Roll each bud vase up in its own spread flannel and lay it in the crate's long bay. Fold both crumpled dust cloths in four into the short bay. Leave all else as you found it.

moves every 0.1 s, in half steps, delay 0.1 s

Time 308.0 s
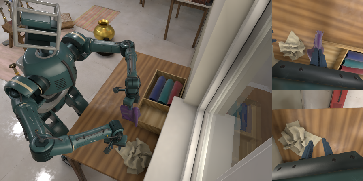C549 R487745364500600500401500517031e420677331 L505724416500600500537500593003e495674489

L515502483
L519504476
L525504469
L528502466
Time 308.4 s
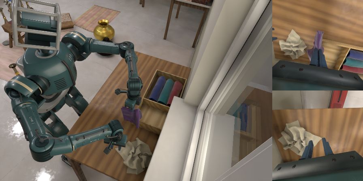C549 R487745364500600500401500517031e420677331 L508724412499600500537500593003e494675483

L528502466
L528504466
L527508468501500498500
L527512470
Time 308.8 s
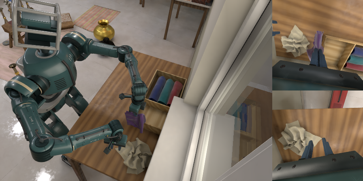C549 R487745364500600500401500517031e420677331 L514725404499600500537500593003e491676473

L525518476
L522522479
L519528482
L518532486
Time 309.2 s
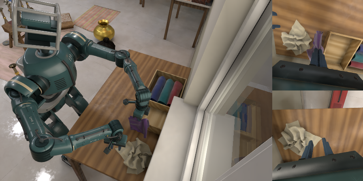C549 R487745364500600500401500517031e420677331 L519728400500600500537500593003e489677467

L517532490
L517530492
L515526500498500499500
L512522508
